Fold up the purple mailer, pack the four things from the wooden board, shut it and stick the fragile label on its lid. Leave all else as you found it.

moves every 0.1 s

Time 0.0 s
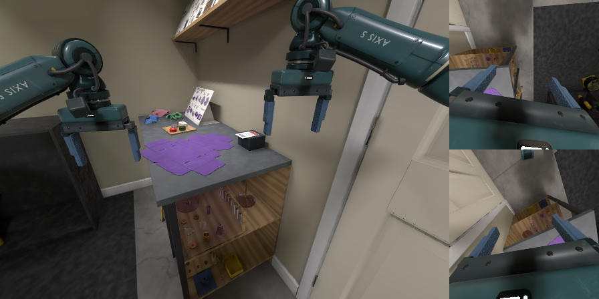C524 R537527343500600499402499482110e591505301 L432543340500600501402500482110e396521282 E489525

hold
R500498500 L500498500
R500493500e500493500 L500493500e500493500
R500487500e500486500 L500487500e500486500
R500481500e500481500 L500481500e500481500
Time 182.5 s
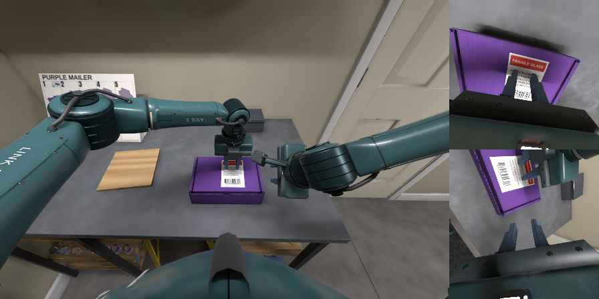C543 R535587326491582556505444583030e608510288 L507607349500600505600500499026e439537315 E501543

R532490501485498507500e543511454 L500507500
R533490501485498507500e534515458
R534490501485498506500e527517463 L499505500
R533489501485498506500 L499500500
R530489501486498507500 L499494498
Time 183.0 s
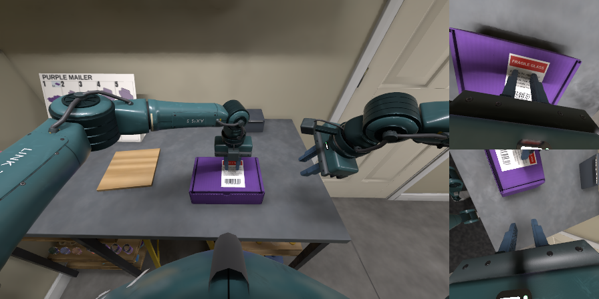C543 R553581327478592531509470595030e626518266 L507607349500600505600500499026e439537315 E501543

R518493500492498504500 L499489487
R506498499497499501500 L500490477
L500502482
L500513494
L500514499
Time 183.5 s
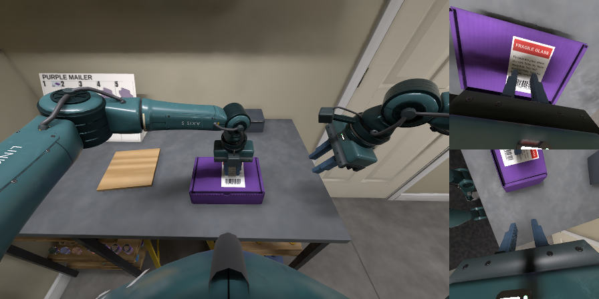C543 R558579327474593524508477597030e628520263 L507606342500600505600500499026e437536315 E501543

L500508500
hold
L500504500
L500497500
L500489498
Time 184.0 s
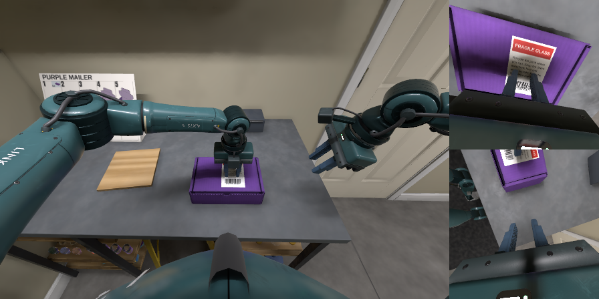C543 R558579327474594524508477597030e627520263 L507607342500600504600500499026e437536315 E501543

L500485485
L499490473e491489499
L499504480e497498500
L500516493e501506500
L500516499
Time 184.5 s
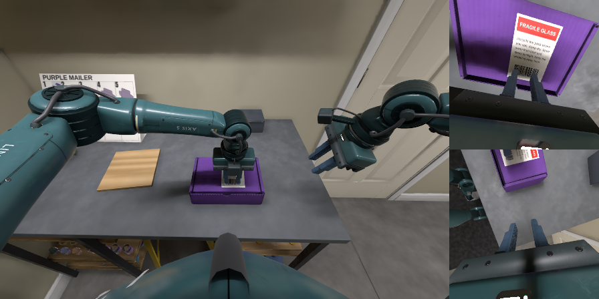C543 R558579327474594524508477597030e627520263 L506606334500600505600500499026e435534315 E501543

L500508500
L500504500
L500502500
L500493500
L499481500500500500504
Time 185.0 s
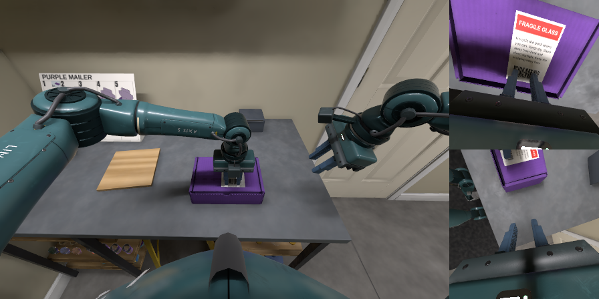C543 R558579327474593524508477597030e627519263 L507607334500600505600500499026e435534315 E501543

L497467500500500500500
R500500500500500500540 L493459499500500500540
R500500500500500500540 L481462495500500500540
R500500500500500500540 L469471490499500500540
R500500500500500500538 L461477488499500500532
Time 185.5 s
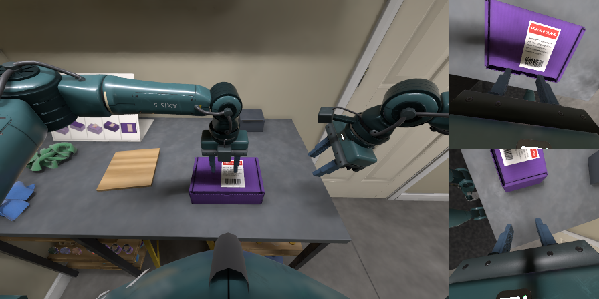C543 R558579327474593524508477597047e627519263 L500589332501600505600500499052e424524312 E501543

R500500500 L459481487
R500500500 L458483487
L458484487
L457484487
L461485487e466493477
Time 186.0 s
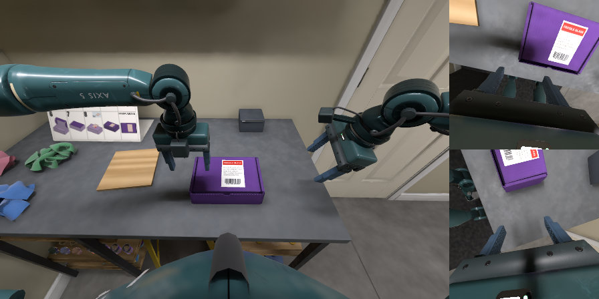C543 R558579327474593524508477597080e627520263 L475578325501600505600499499080e402520302 E501543

L476491492e478494484
hold
L500501500
hold
hold
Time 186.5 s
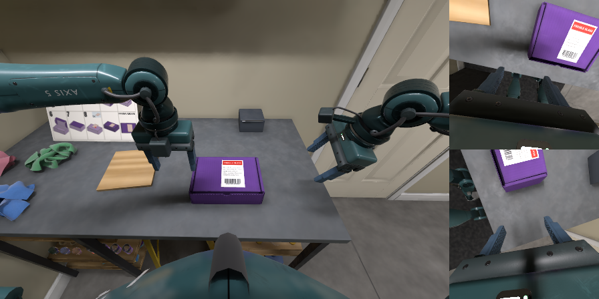C543 R558579327474593524508477597080e627520263 L469576323500600504600500499080e396519298 E501543

hold
L500500500
hold
hold
hold
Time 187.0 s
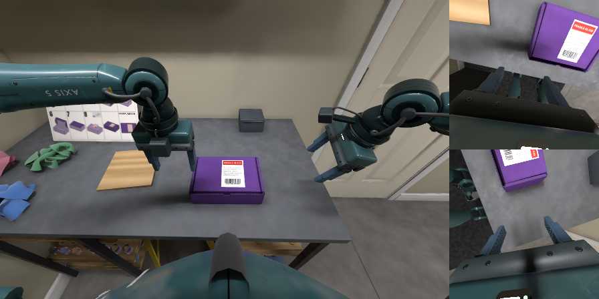C543 R558579327474593524508477597080e627520263 L469576323500600504600500499080e396519298 E501543

hold
hold
hold
hold
hold
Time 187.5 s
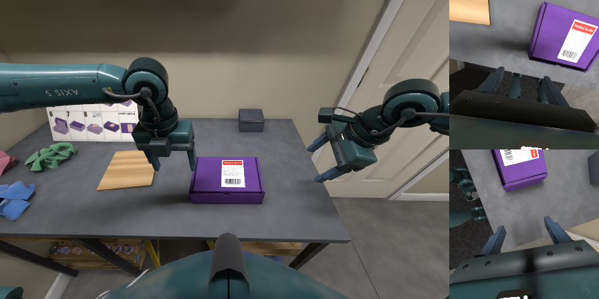C543 R558579327474593524508477597080e627520263 L469576323500600504600500499080e396519298 E501543

done
